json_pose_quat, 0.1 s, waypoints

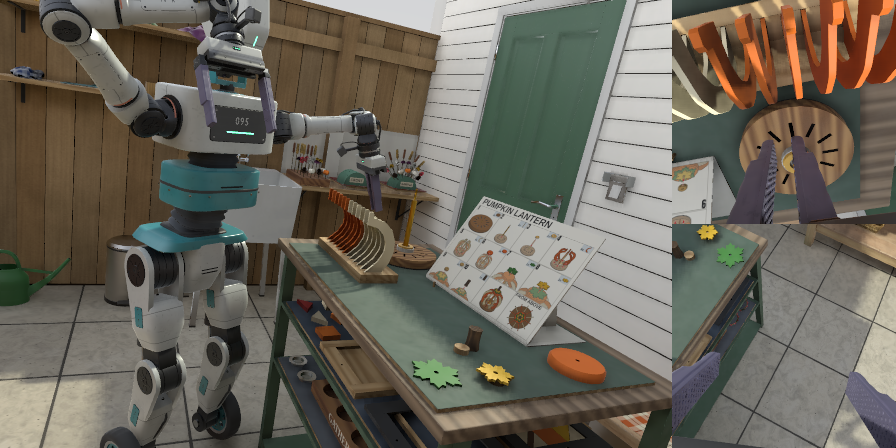R 442 -252 401, 49 -9 -87, -17 -99 0, 128. L 421 347 182, 18 27 -95, -84 54 -1, 16. Base. Camera 1191 -903 459, -57 78 -24, 77 61 16
{"right": {"position": [0.442, -0.252, 0.401], "rotation": [0.024, 0.962, -0.082, 0.258], "gripper": 0.128}, "left": {"position": [0.421, 0.347, 0.182], "rotation": [0.146, -0.475, 0.865, 0.076], "gripper": 0.016}, "base": [0.000, 0.000, 0.000]}

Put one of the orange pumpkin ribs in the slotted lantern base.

{"right": {"rotation": [0.025, 0.964, -0.082, 0.251]}, "left": {"position": [0.388, 0.285, 0.210], "rotation": [0.033, -0.499, 0.866, 0.019]}}
